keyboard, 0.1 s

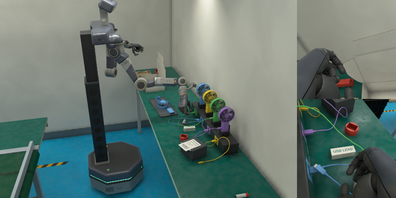R 265 975 1784, 43 90 -9, -47 14 -87, 8, tips 17 31 106, 18 64 108, 6 43 75, -10 40 66, -22 39 60. L -105 746 2558, 46 88 -7, -77 36 -52, 17, tips 17 -25 106, 17 -70 108, 6 -44 74, -10 -41 66, -21 -39 60. Base. Camera 1051, -2 43 90, 100 4 0

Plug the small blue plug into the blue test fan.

R> d5 f7 s3 L> x1
